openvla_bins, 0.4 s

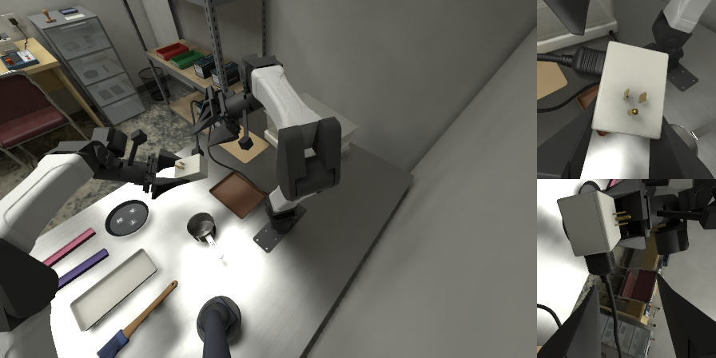R -166 -106 544, -90 36 24, -37 -33 -87, 60. L -221 -21 562, 85 14 52, 12 89 -43, 55. Camera 637, 0 -60 -80

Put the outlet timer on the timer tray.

164 68 134 146 149 171 205 180 141 170 113 71 163 152
